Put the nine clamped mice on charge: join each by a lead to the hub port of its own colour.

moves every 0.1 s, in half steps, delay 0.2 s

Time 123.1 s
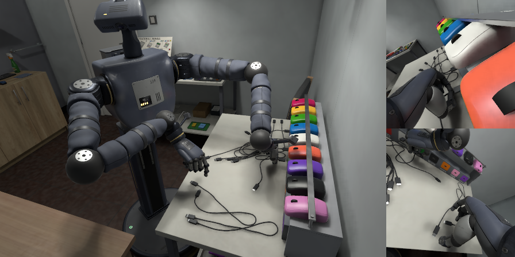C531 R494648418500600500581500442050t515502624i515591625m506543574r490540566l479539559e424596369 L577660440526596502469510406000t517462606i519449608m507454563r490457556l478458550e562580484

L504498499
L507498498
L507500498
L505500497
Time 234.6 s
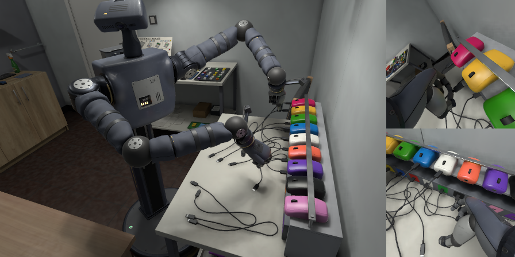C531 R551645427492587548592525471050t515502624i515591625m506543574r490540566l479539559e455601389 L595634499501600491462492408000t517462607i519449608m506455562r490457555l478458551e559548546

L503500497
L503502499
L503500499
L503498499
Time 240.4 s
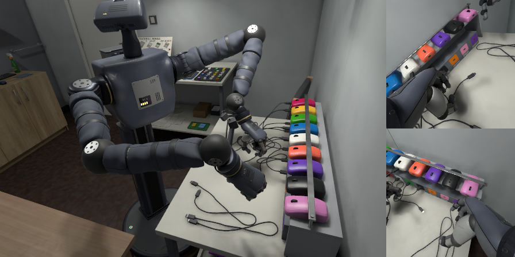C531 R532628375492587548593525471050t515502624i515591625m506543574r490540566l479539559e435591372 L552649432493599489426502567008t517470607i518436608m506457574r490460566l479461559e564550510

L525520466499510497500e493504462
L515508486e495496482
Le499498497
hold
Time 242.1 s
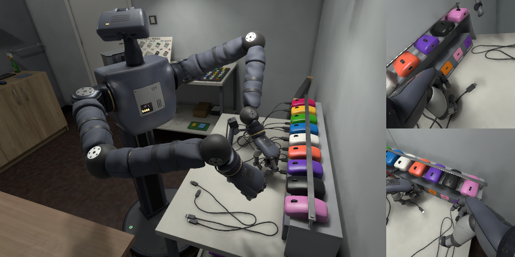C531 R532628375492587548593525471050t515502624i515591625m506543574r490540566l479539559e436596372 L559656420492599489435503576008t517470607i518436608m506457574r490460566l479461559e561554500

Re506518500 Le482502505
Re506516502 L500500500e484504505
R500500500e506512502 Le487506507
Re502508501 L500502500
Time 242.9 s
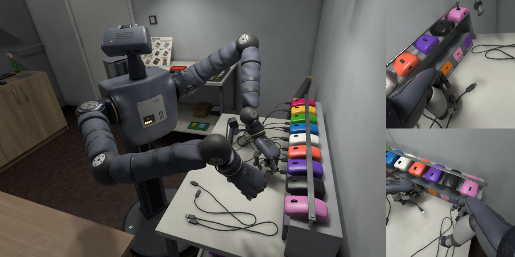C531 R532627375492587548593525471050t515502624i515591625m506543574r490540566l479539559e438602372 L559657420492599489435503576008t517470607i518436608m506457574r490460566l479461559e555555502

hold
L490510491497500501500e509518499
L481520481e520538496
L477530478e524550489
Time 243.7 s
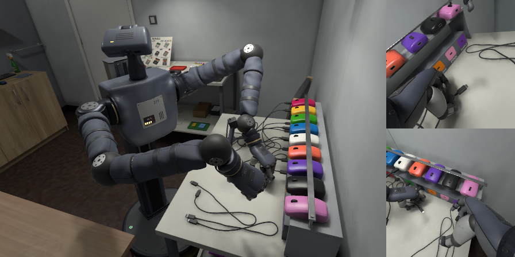C531 R532627375492587548593525471050t515502624i515591625m506543574r490540566l479539559e438602372 L555664415491599488435503576008t517470607i518436608m506457574r490460566l479461559e560565500

L500518500
L500518500
L499520502
L499514502
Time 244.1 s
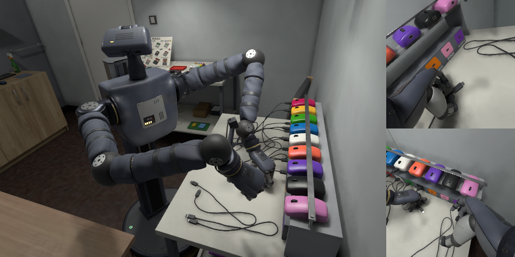C531 R532627375492587548593525471050t515502624i515591625m506543574r490540566l479539559e438602372 L554669415491599488435504576008t517470607i518436608m506457574r490460566l479461559e562570498

Lt500501501
Lt500502502
R503502499
Lt500498502i500504500
Lt500497502
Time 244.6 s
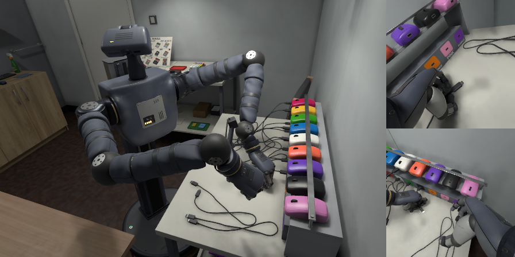C531 R532627375492587548593525471050t515502624i515591625m506543574r490540566l479539559e438602372 L554669415491599488435504576008t517469605i518436608m506457574r490460566l479461559e562572498

Li500505500
Lt500497501i500505500
Li500505500
Lt500498501i500505500
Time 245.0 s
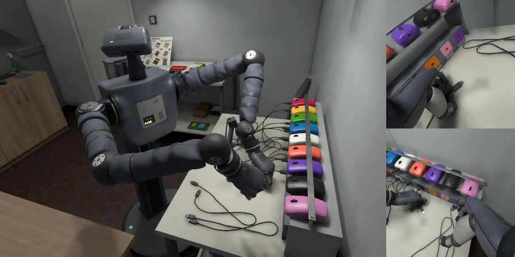C531 R532627375492587548593525471050t515502624i515591625m506543574r490540566l479539559e438602372 L554669415491599488435504576003t517467605i518440608m506457574r490460566l479461559e562572498

Lt500498502i500504501
Lt500498502i500504501
Lt500497501i500504500
Lt500502501i500501500
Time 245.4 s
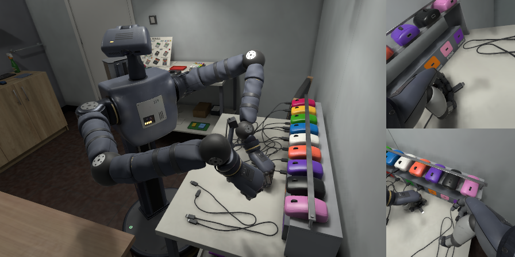C531 R532627375492587548593525471050t515502624i515591625m506543574r490540566l479539559e438602372 L554669415492599488435504576000t517464605i519446608m506457574r490460566l479461559e562572498

Lt501498499i501504498m500500499r500500499
Lm500500498r500500498l500499499
Lr500500497l500499498
Lm500500498
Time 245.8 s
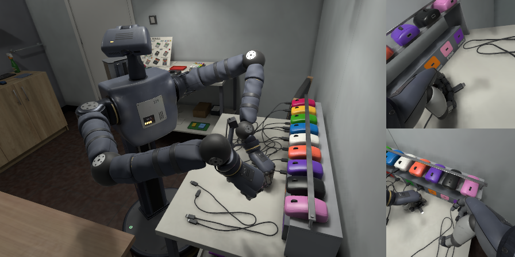C531 R532627375492587548593525471050t515502624i515591625m506543574r490540566l479539559e438602372 L554669414492599488435504576000t518464605i519448607m506457573r490460566l479461559e562572498

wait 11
L499508502
hold
L499506502
hold
hold
L500500500
hold
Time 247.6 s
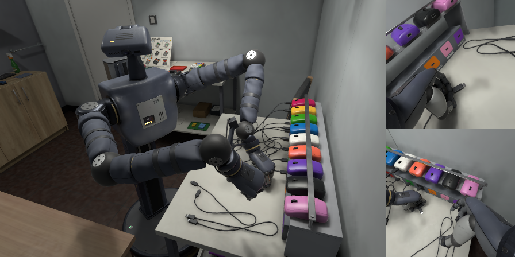C531 R532627375492587548593525471050t515502624i515591625m506543574r490540566l479539559e438602372 L554669414492599488435504576000t518463605i520448607m507457571r490460563l478460557e562572498

hold
Lt500497500r500500499l500500499
hold
Lt500498499i500501499l501500500
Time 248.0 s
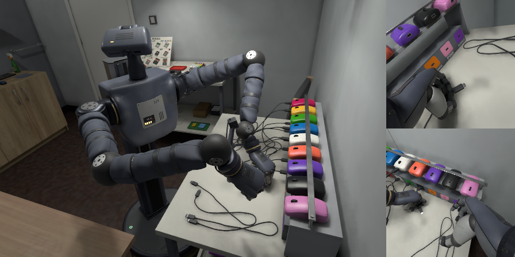C531 R532627375492587548593525471050t515502624i515591625m506543574r490540566l479539559e438602372 L554669414491599488435503576000t518464605i520448607m507457571r490460563l478460557e562571498

Lt500502501i499495500m500500502r500500502l501500501
Lt500506501i499490500l501501502
Lt500507502i499489501m500500502r500500502l500500502
Lt500507503m500499502r500500502l500500502
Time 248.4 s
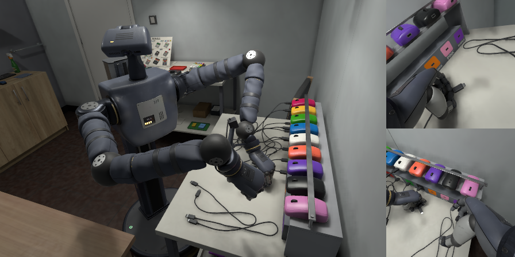C531 R532627375492587548593525471050t515502624i515591625m506543574r490540566l479539559e438602372 L554669414491599488435503576000t518463605i519446607m507457572r490460564l479460557e562571498

L500502500t499506501i499497500
Lt499505501
hold
Lt500503501
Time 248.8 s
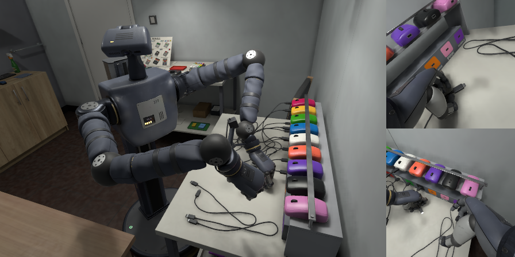C531 R532627375492587548593525471050t515502624i515591625m506543574r490540566l479539559e438602372 L554669414491599488435503576008t518469606i518436608m507456574r490460566l479461559e562571498

hold
L499504502
L499506504t500502501
L500506506
hold
Lt499503502
L501504503t499500501i500503499m500500499r500500499l500500499
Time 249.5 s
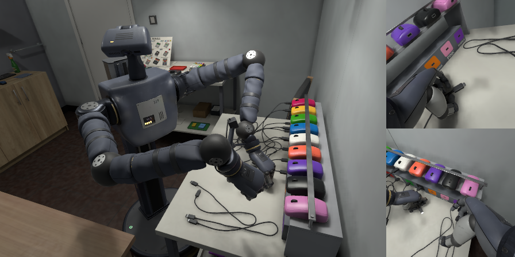C531 R532627375492587548593525471050t515502624i515591625m506543574r490540566l479539559e438602372 L554669415491599488435503576009t518470605i518436607m507456574r490460566l479461560e562571498

Lt500496500i501506498m500500497r500500497l500500497
Lt500493498i501508497l501500497
Lt499501501i500500501m500500501r500500501l500500501
L500506500t499498502i500502502
L500508500i500502502
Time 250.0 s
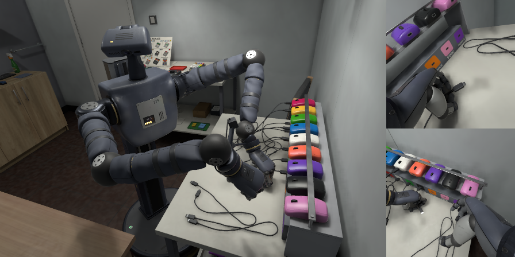C531 R532627375492587548593525471050t515502624i515591625m506543574r490540566l479539559e438602372 L554669415491599488435503576003t518467604i519442606m507456572r490460563l479461557e562571499

L500510500
Lt500498502i500504501
Lt500497502i500504501
Li500504500
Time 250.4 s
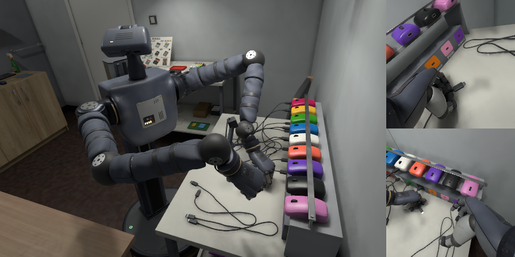C531 R532627375492587548593524471050t515502624i515591625m506543574r490540566l479539559e438602372 L554669415492599488435504576000t518464605i519444607m507456574r490460566l478461559e562572499

Lt500500501i500501500
Lt500498499i501504498
Lm500500499r500500498l501500499
Lm500500498l501500498
Lm500500497r500500498
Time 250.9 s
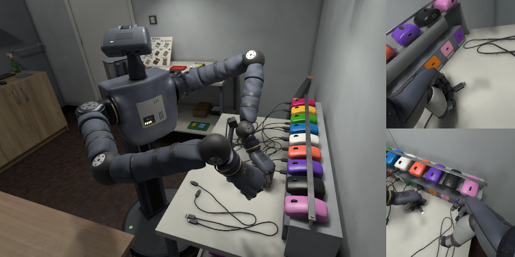C531 R532627375492587548593525471050t515502624i515591625m506543574r490540566l479539559e438602372 L554669415492599488435504576000t518462605i519447607m507456574r490460566l478461559e562572498

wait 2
L499496502500496500500
L499482502500492500500
L500464500500490500500t500497499r500500499l500500499
L500456500500488500500i500503499m500500499e493478508
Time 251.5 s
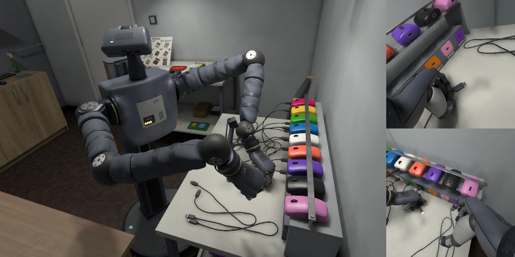C531 R532627375492587548593525471050t515502624i515591625m506543574r490540566l479539559e438602372 L554669415492599488434504575000t518463605i519448607m507456571r490460564l479461557e562571499

L499470502t500496498i500504498m500500498r500499498l500499498e498488512
Lt501495498i501505498m500500497r500499498e500496506
Lt501494498i501505497m500500497r500500497l500499498
Lt501493497i501506496m500500497r500500497l500500498
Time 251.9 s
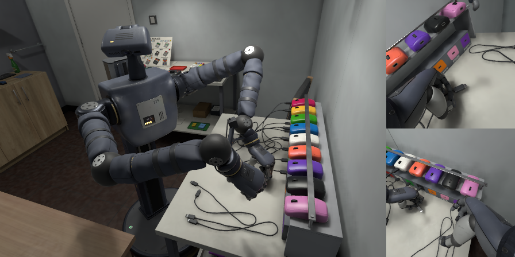C531 R532627375492587548593525471050t515502624i515591625m506543574r490540566l479539559e438602372 L554662415493599487429504570000t518463606i519448607m507456570r490460562l479460556e561567500

Li501507496m500500497l500499498
L498496499501498498500t501492496r499499498l500499498
L498484499501494498500i502508495m500499498r499499498l500499498
L497468501500488500500t501491496m500499498e494484505
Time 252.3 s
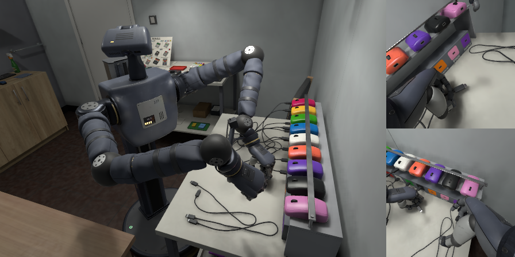C531 R532627375492587548593525471050t515502624i515591625m506543574r490540566l479539559e438602372 L555662415492599487429504570000t518463606i519448608m507456566r490459559l478459554e561567501

L497446503502480501500r500499498e497486516
L496426507502472501500l500500499e491474516
L497414510503466499500t501490495i502509494r500499499e487468515
L498408514503462499500t501489494i502511493e487470515
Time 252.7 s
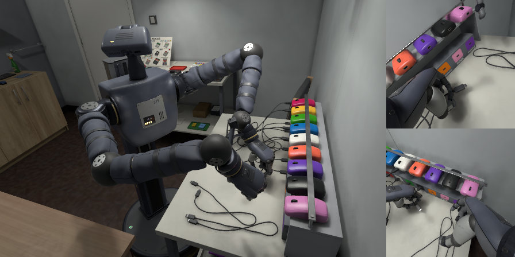C531 R532628375492587548593525471050t515502624i515591625m506543574r490540566l479539559e438602372 L554655415494599487422504563000t518462606i519448608m507455563r490458557l478458552e560564502

L503414530503454499500t502487493i503512492e483464515
L510424549503446499500t502487492e482462517
L516444568504440499500t502486492i503513491e496486526
L523462581504438499500r500500501e501498530
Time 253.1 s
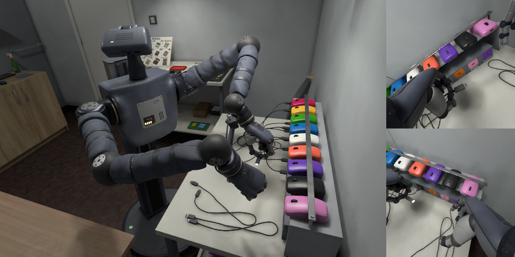C531 R532628375492587548593525471050t515502624i515591625m506543574r490540566l479539559e438602372 L554636419499599487407504538000t518462606i519448608m507455563r490457556l478458551e557557506

L529480589504440499500t502485491i503514490m500500501l501500501e500496534
L530490591504442499500e499494535
L530496591504444501500t502484490i503515489e503500539
L530500591504444501500t502483490e502502540
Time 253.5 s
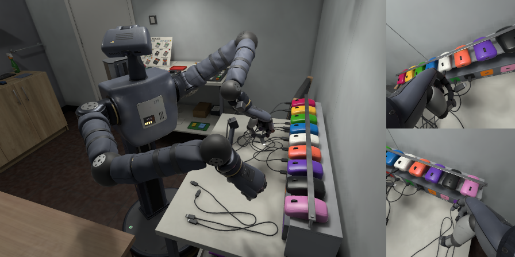C531 R532628375492587548593525471050t515502624i515591625m506543574r490540566l479539559e438603372 L559627436504599490400504494000t518462606i519448608m507455563r490458557l478458551e556555512

L532502592504444501500t502483489i503516488m500500499r500500499l500500499e498498541
L532504592506446502500t502482489i503517488e499504544
L530502591504446501500e501510549
L530502591504444501500e492496546
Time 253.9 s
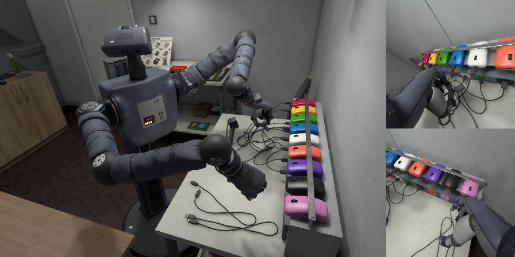C531 R532628375492587548593525471050t515502624i515591625m506543574r490540566l479539559e438602372 L565626456507600494411503454000t518462607i519448608m507455564r490457557l478458552e556555522

L532502592503444503500t503482488i504517487r500499499e479480541
L533504590503444503500e477478539
L537510581503442503500e480480523
L543518564503442503500e494492505
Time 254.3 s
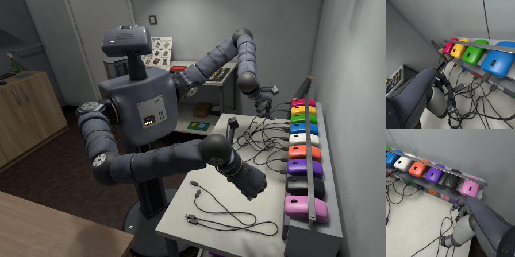C531 R532628375492587548593525471050t515502624i515591625m506543574r490540566l479539559e438603372 L572627476506600499436503423000t518462607i519448609m507455563r490457556l478458551e554554532

L544528512502456501500
L544536461502476501500t502483489i504516488
L539528449502490501500t502486491i503514490m500500499e521518433
L531512462t502484490i503515489e515518459
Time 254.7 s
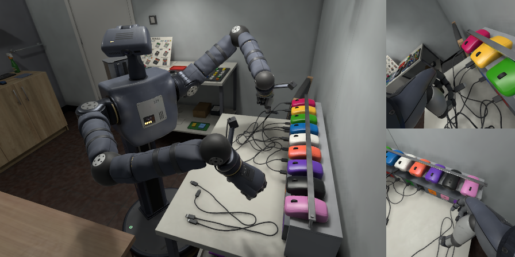C531 R532627376492587548593525471050t515502624i515591625m506543574r490540566l479539559e438602372 L580630488504600502471503404000t518462607i519448609m507455563r490457556l478458551e553552533

L517502485t503482488i504517487
L505500497t502483489i503516488
Lt501488493i502512492
Lt501491495i502509494
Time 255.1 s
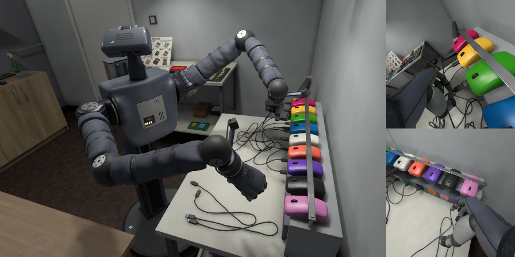C531 R532628375492587548593525471050t515502624i515591625m506543574r490540566l479539559e438602372 L587634480503600503475504403000t518462607i519448609m507455562r490457556l478458551e556555522

hold
hold
hold
R502508520500504500500 L499498502492502498500
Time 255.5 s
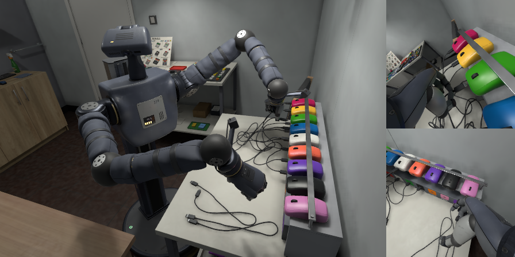C531 R532628375492587548593525471050t515502624i515591625m506543574r490540566l479539559e438602372 L587634480503600503475504403000t517462607i519448609m507455562r490457556l478458551e556555522

R504518539500508500500 L500498500487506496500
R508528561499512502500 L499498502485508495500
R511534577499516502500 L499498502485508495500
R512540588500518500500 L502496501483508495500
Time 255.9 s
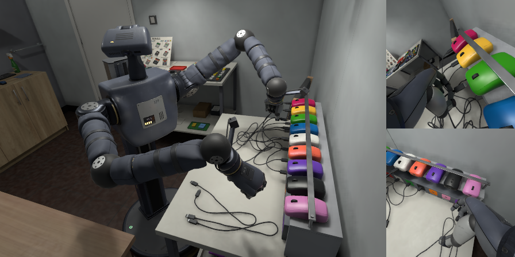C531 R533629379493587548592525469050t515502624i515591625m506543574r490540566l479539559e437604371 L587634480505600498473499404000t517462607i519448609m507455562r490457556l478458551e556555526

R513544592500518500500 L500498500483508495500
R514542590500518500500 L500498500485508495500
R512536583500516500500 L500498500487506496500
R509530566502512501500 L500498500490504497500
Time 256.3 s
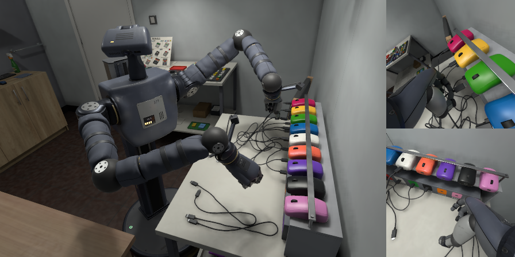C531 R536638397498588548587525457050t515502624i515591625m506543574r490540566l479539559e437609372 L587634479508599485467488406000t517462607i519448609m507455562r490457556l478458551e555557535

R506522548502510501500 L500500500
R503512524
R500504506
hold
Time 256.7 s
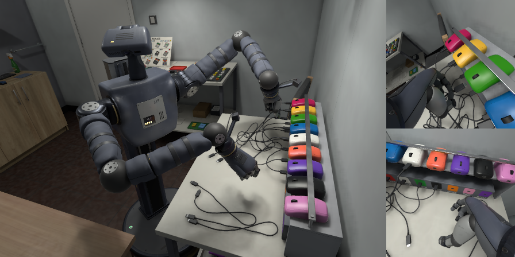C531 R538645412503587549582526449050t515502624i515591625m506543574r490540566l479539559e441612374 L588633479510597478464483408000t517462607i519448609m507455562r490457556l478458551e555559539

hold
L503498499499500502500
L505496497
L504498499
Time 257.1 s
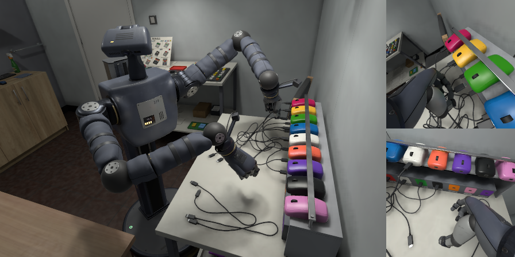C531 R538645413503587549582526448050t515502624i515591625m506543574r490540566l479539559e441612375 L588634479509597478464483408000t517462607i519448609m507455562r490457556l478458551e555558539

L503500499
L503500499
L503498499
L504500499
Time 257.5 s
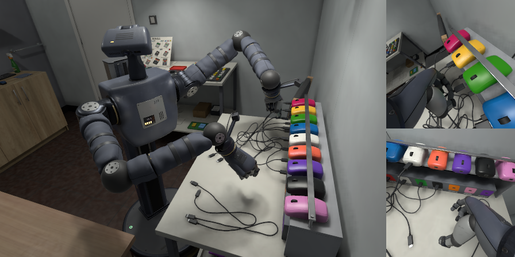C531 R538645413503587549582526448050t515502624i515591625m506543574r490540566l479539559e441612375 L589633478509597478464482408000t517462607i519448609m507455562r490457556l478458551e555559539

L504500499
L505500497
L507500498t501490494i502510493
Lt502488493i503512492
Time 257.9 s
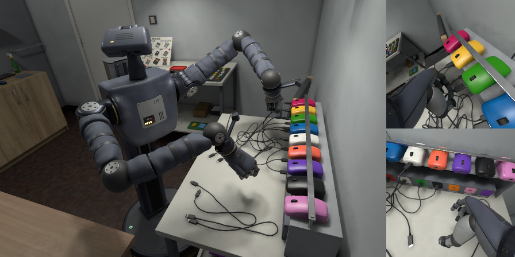C531 R538645413503587549582526448050t515502624i515591625m506543574r490540566l479539559e441612375 L589633478509597478464482408000t517462607i519448609m507455562r490457556l478458551e555558539

Lt502486492i503513491
Lt502484490i503515489
Lt503483489i504516488
Lt503481487i504517486
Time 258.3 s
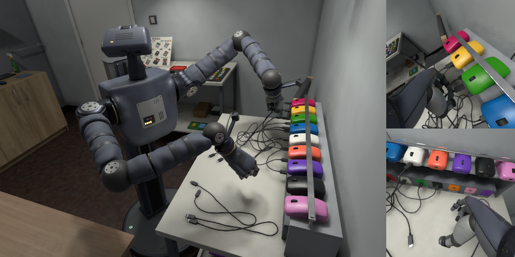C531 R538645413503587549582526448050t515502624i515591625m506543574r490540566l479539559e441612375 L590633478509597478464482408000t517462607i519448609m507455562r490457556l478458551e555558538

L504502499
L506502500
L509502499498498499500
L511502497
L512502495
L512502495
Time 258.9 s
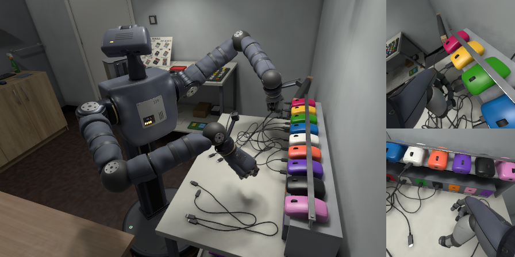C531 R538645413503587549582526448050t515502624i515591625m506543574r490540566l479539559e441612375 L590633478509597478464482408000t517462607i519448609m507455562r490457556l478458551e555559539

L509502497
hold
hold
hold
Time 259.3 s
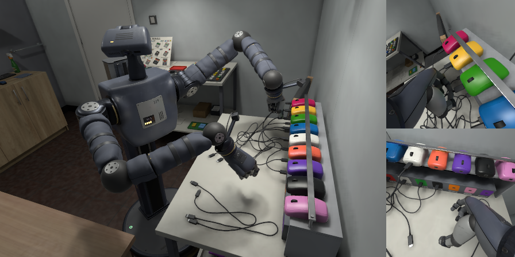C531 R538645413503587549582526448050t515502624i515591625m506543574r490540566l479539559e441612375 L591634478509597477465482408000t517462607i519448609m507455562r490457556l478458551e556559538

R487502500494514500500t500502499i500497497 L503500499t503482488i504517487m500500501
R470502501487530502500t501507494i501488483 L500498500t502487492i502511491m499500503r500501502l500501501
R453502504482544505500t501512485i501488483 L500498500t501498497i500498497m500503505r500501503l501501503
R439502506479554508500t500511484i500491487 L497496501t500507499i498489499m500500508r500502508l501502507
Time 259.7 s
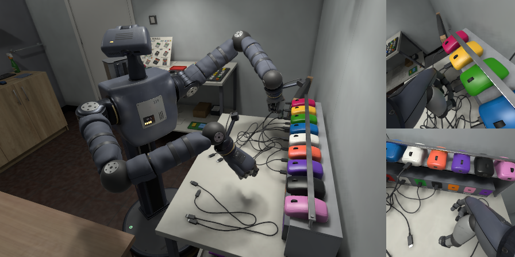C531 R537645413505588547580525445049t515503624i515590625m506543574r490540566l479539559e440611374 L591634478509597477465482408000t517462607i519448609m507455562r490457556l478458551e556559538

R431504506476562511500t500509488i501491496e517484507 L488480505t500509500i498487499m500499507r500501505l500501505
R429502507476568516500t501510495i501489500e531468514 L472462510500502500500t500510502i498489501m499499506
R428504509477570520500t501510498i501490500e546428521 L451444516499512497500t500504501i499496501m500501504r500500502l500500502
R429502507478568523500t501510499i500495500e549402530 L433438521497526497500
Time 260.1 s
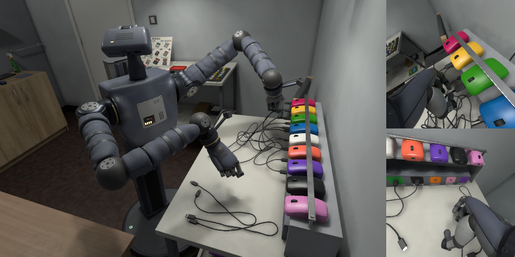C531 R525646413516595528551517416027t516517608i516575608m506543574r490540566l479539559e440607373 L590632478509597477465482408004t517466606i518439607m507456570r490459562l479461557e555558539

R431502506482566524500t499499499i500498499e547406538 L421454519493550496500i500501500m500500501r500500502e481534582
R438502504486560525500t500502498i501494497m500500498r500500498l500501498e540420540 L419476512489570494500r500500502l501500501
R451504503491548522500t500499500i500499500m500501500r500500499l500500501e531444535 L422492507489580496500
R466502502495536517500t501502501i500500501m500500501r500500501l500500501e521464526 L429498505488580498500r500501501
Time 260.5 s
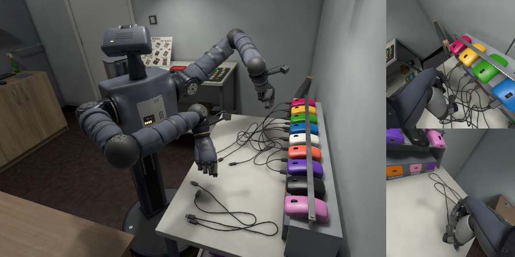C531 R509647414511599507501507400013t517527606i517566608m506543574r490540566l479539559e449590379 L576620482507596473446480418010t517471607i517435608m507457574r490459564l478461559e550560552

R481500500497520510500t501501501i500500501m500500501r500500501e510480514 L435500501488574498500
Rt501506498i501493497m500500498r500500499l500500499 L442500498487570500500e518694502
Rt500501500i500499500m500501500r500500499l501500500 L452502500489558501500e507652485
R501502498501500503500t500501501i500502501m500500501r500500501 L464504501493542502500e494586494
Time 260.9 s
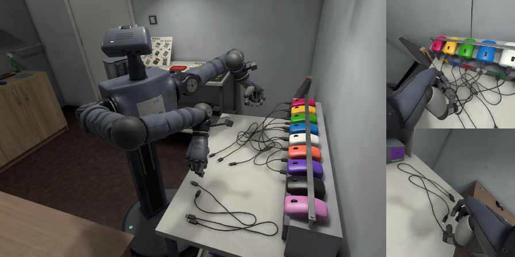C531 R501648414501600500474500404012t517527606i518564608m506543574r490540566l479539560e453582384 L560619483490593464410477464010t517471607i518435608m506456574r490460566l479461559e551590567

Rt500499501i499504502r500500501l500500501 L479500500497524503500e494534500
Le497508501
L500500500
R500500500 L500500500500500500500
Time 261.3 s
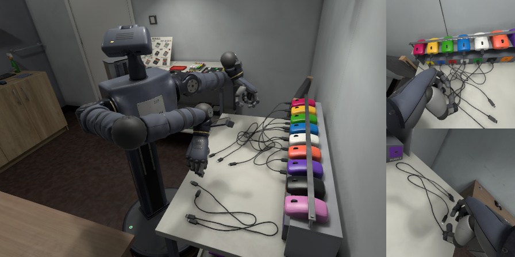C531 R501648414499600500473500404009t518529607i518564608m506543574r490540566l479539560e453582384 L551619483477591464403475497010t517470607i518435608m506456574r490460566l479461559e552612566

R500498500
R500490500e500492500 L500492500e500490500
R500478500e500478500 L500478500e500476500
R498462499e500464500 L500462500e500462500
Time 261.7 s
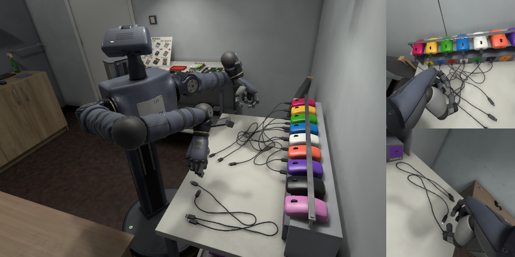C531 R501648414499600500473500404009t518529606i518564608m506543574r490540566l478539560e453582384 L551619483477590464403474497010t517470607i518435608m506456574r490460566l479461559e552613566

R498450499e500454500 L498450499e502450501
R497448501e500450500 L498446499e502444501
R500450500e499452502 L500450500e502448501
R500460500e500462500 L500460500e500460500
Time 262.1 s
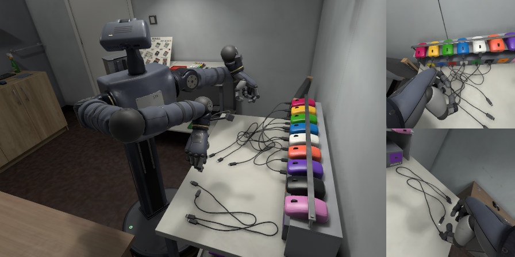C531 R501640414499600500473500404009t518529606i518564608m506543574r490540566l478539560e453574384 L551611483477590464403474497010t517470607i518435608m506456574r490460566l479461559e552605566

R500462500e500462500 L500464500e500464500
R500464500e500462500 L500464500e500464500
R500466500e502466501 L498466499e500468500
R500476500e504470499 L498476499e496478499
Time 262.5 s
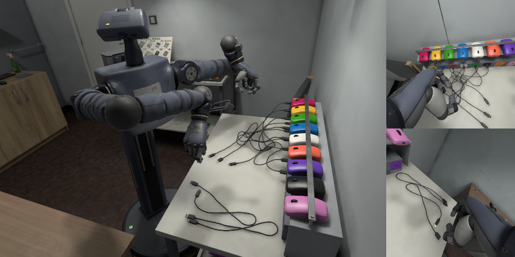C531 R501630414499600500473500404009t518529606i518564608m506543574r490540566l478539560e453565384 L551601483477590464403474497010t517470607i518435608m506456574r490460566l479461559e552595566

L500490500
hold
hold
L500498500
